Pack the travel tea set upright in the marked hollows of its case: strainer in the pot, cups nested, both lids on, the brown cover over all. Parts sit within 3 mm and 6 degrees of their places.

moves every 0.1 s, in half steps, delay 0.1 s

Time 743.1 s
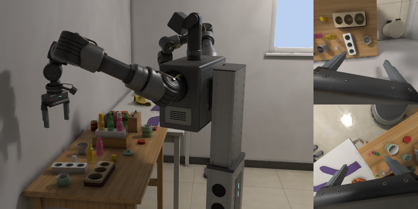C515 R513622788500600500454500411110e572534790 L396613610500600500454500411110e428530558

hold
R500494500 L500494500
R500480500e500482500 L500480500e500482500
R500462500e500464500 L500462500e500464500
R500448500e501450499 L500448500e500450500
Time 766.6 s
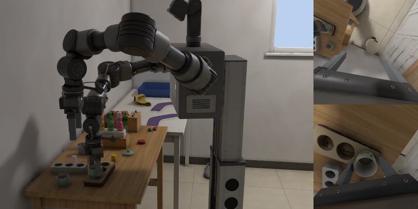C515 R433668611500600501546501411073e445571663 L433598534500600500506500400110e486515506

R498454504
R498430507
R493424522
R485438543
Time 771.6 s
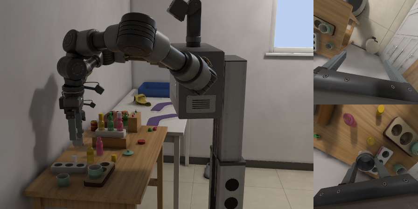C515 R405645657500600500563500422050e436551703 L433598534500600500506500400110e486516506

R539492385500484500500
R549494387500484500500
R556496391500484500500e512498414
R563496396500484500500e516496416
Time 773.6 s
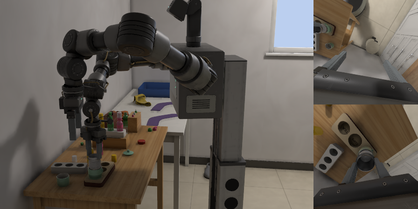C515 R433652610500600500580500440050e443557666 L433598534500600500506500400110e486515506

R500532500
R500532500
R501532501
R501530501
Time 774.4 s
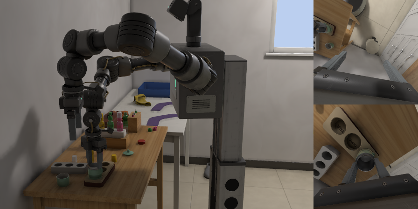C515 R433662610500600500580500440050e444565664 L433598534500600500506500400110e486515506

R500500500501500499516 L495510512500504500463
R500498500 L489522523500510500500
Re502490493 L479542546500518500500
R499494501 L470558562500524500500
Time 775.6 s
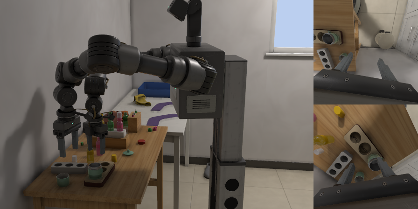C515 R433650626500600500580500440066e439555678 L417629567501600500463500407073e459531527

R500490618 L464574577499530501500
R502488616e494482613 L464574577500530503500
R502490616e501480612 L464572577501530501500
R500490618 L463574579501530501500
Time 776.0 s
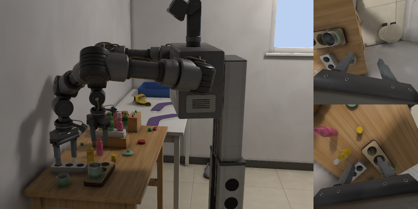C515 R433648649500600500580500440066e436552701 L410644582500600500445500417073e450542543

R500490618 L462572580501530501500
R501490615 L463572579499528501500e479574594
R502492611 L465568572499528501500
R501492601e529486595 L469564565501526501500
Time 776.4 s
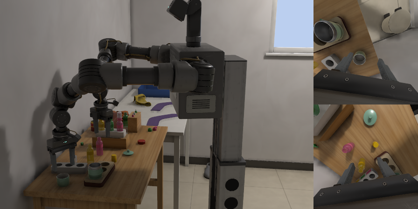C515 R433646675500600500580500440066e440549728 L402660599501600499428500431073e444559566

R500492575 L478546547501520501500e501554564
R500494548 L485530532501512501500
R500498521 L494514514
hold
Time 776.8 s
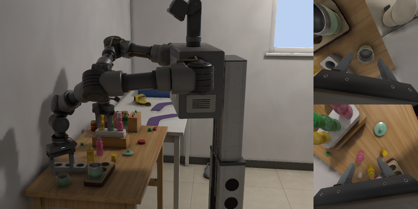C515 R433645686500600500580500440066e444548739 L399667607500600500421500438073e444567576

hold
L500500500500500500500
L500500500
hold
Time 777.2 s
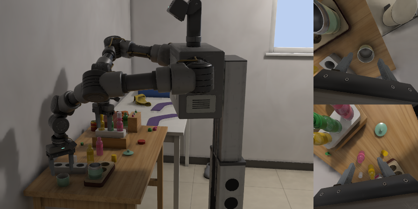C515 R433645686500600500580500440066e444548739 L399667607500600500421500438073e444567576

L500506497
L500520497
L502532496
L501534499
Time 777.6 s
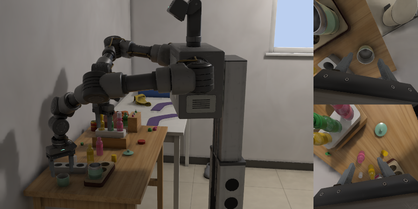C515 R433645686500600500580500440066e444548739 L399669606500600500421500438073e444568577

L501526499
L500514500
hold
hold
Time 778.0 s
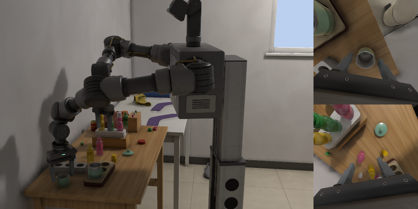C515 R433645686500600500580500440066e444548739 L399674606500600500421500438073e445572578

hold
L500498500500500500472
hold
hold
hold
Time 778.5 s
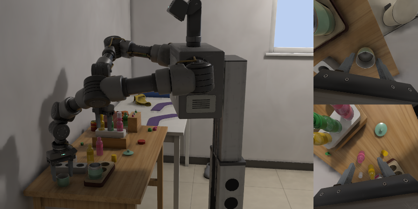C515 R433645686500600500580500440066e444548739 L399674606500600500421500439056e445572578

hold
hold
L501490501
L505474503500502500490
L519452515500506500500
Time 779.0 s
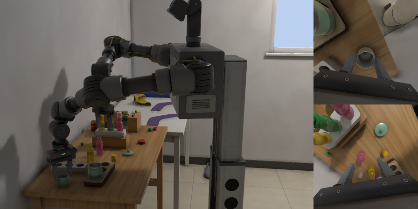C515 R433645686500600500580500440066e444548739 L399673606500600500421500439053e445572578

L541436533500512500500
L558428553500518500500
L571432568500522500500
L579438574499524499500
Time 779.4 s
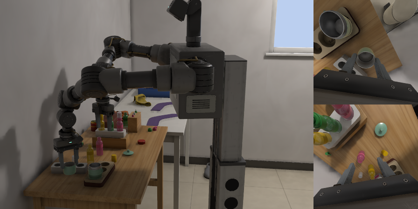C515 R433645686500600500580500440066e444548739 L407661613499600500416500446053e444562574

L584442573499526499500
L589444557500526497500
L593448538501524499500
L585466518501520499500
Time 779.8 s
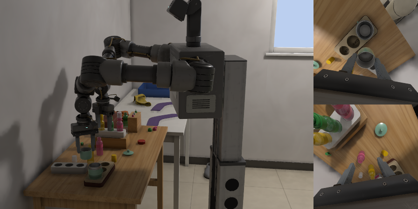C515 R433645686500600500580500440066e444548739 L423650626500600500408500461053e444553576

R501498499 L569496502500514500500e500490492
L543536497499508499500e497518497
L523572498e495546507
L510582499
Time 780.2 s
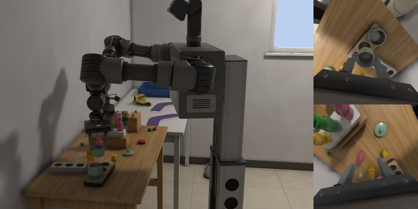C515 R434645686500600500580500440066e444547739 L435651627500600500405500469053e444551574

L501564499
L501538499
L500516500
hold
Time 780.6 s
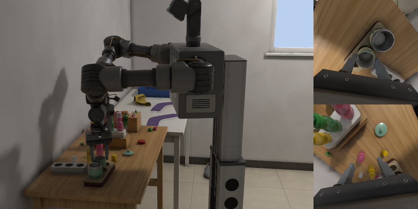C515 R433645686500600500580500440066e444547739 L436662627500600499405500469053e444560576

L500500500
hold
L500502500
L500508500
L501518501
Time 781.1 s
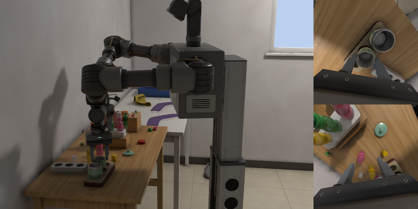C515 R433645686500600500580500440066e444547739 L436663627500600499405500469053e444561576

L501524501
L500524500
L499522499501500501500
L500522500
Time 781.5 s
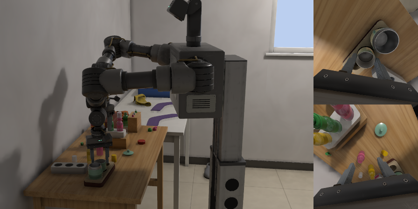C515 R433645686500600500580500440066e444547739 L436667627500600499405500469053e444564577

L500522500
L500522500
L500516500
L500510500
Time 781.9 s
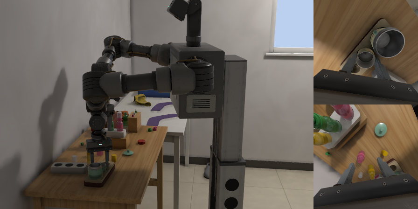C515 R433645686500600500580500440066e444547739 L436671627500600500405500469053e444568577

hold
hold
L500500500
hold
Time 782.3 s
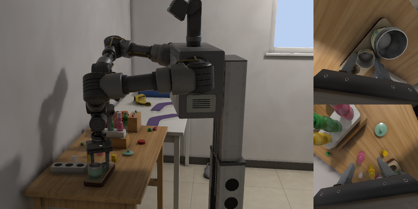C515 R433645686500600500580500440066e444547739 L436672627500600500405500469053e444569577

hold
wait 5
R506490513 L500500500500500500515
R514478531
R527458557
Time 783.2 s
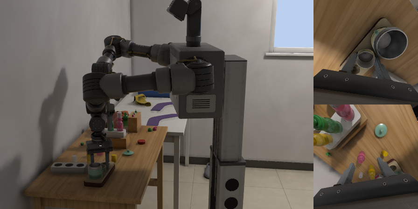C515 R434644688500600500580500440066e444547739 L436672627500600500405500469053e444569577

R537444577 L501496499
R546438588 L501484499
R553442592 L499470499
R555456598e582474595 L492446491
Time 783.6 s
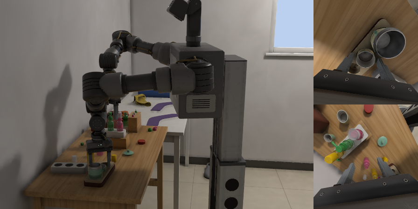C515 R442634702500600500580500440066e453541754 L436670627500600500405500469068e444568577

R554474602 L487428479
R547504603 L468428456
R537534598 L454444437
R523566589 L441464422
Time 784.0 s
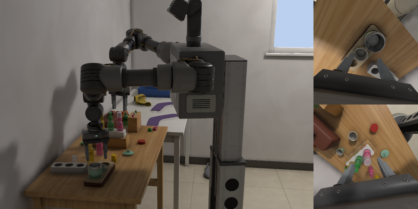C515 R451630722500600500580500440066e470539773 L432658621499600500405499469068e443559571

R511588579 L434474414e506472441
R501602567 L433482413e507476448
R497604559 L434482411e508478452
R494604551 L434482411e508482458
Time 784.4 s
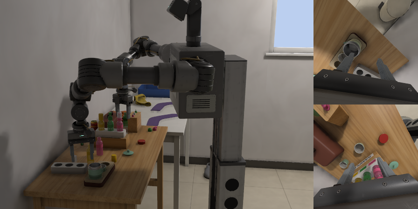C515 R453648737500600500580500440066e481551783 L419653605500600500405500469068e444553560

R492600539e505556503 L434482411e506490476
R492578524 L433482413
R495554512500502500500 L434482411
R496524504 L439480417
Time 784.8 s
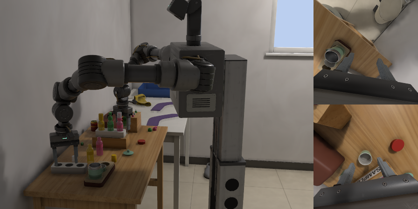C515 R452666744501600500580500440066e482562784 L404649586500600500405500469068e446550551

R500508500 L446484425
L461488444
L474492465
L487496485
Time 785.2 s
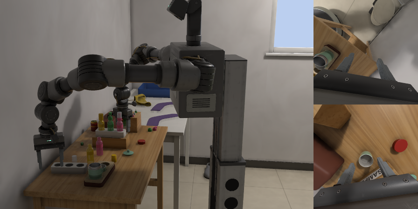C515 R452667744501600500580500440066e482563784 L396646575500600500405500469068e447549550

hold
hold
hold
hold
R499510499
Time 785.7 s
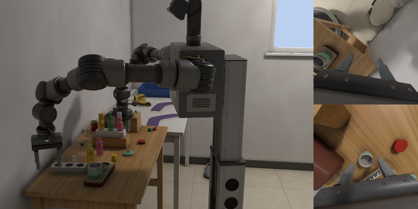C515 R452667744501600500580500440066e482563784 L395646574500600500405500469068e446549550

R500522497
R500528497
R501524499
R500514500
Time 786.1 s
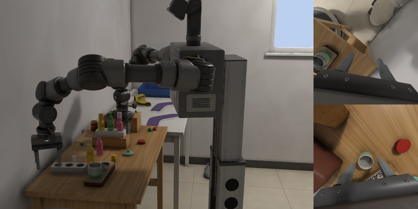C515 R452671744501600500580500440066e481564783 L395646574500600500405500469068e446549550

hold
hold
R501500499
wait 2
R500500500501500501472
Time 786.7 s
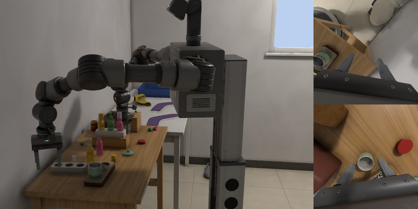C515 R452673744501600500580500440066e481565782 L395646574500600500405500469068e446549550

hold
hold
hold
hold
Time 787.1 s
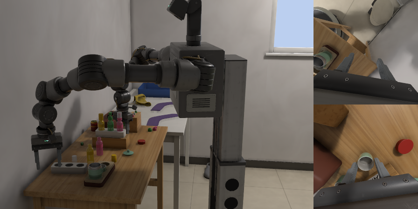C515 R452673744500600501580501440046e481565782 L395646574500600500405500469068e446549550

hold
R500496500
R500482500
R499462499499500501490
R497430494
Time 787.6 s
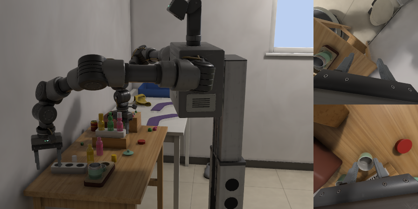C515 R452671744500600501580501440045e481565783 L395646574500600500405500469068e446549550

R495404488
R492388483e504446504 Le501500499
R490384477
R486382469500498497500
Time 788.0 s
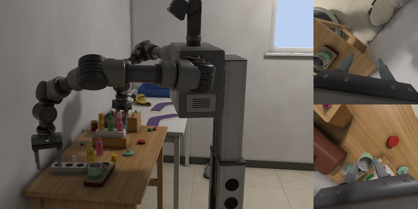C515 R451652742499600500580501440045e484558785 L395646574500600500405500469068e446550550

R485382465e483434483
R484386461e476420473
R483392457e476412470
R481414442e463420455
